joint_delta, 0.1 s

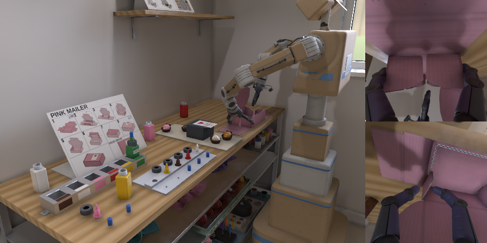R joints 87 9 -107 94 -71 -19 75, 405 -101 99, 24 2 -97, -16 99 -2, 25, tips 0 -21 146, 0 20 146. L joints 64 34 -101 75 -30 21 -49, 402 117 33, 0 -71 -70, 100 1 0, 126, tips 0 78 143, 0 -84 139. Torso joints 574. Base. Camera -286 1677 578, 56 -77 -31, -81 -58 -1

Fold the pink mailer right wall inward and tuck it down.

R525536491530503540402501t500500500i500501500 L501501500502499498501500t500486505i500522508 T499
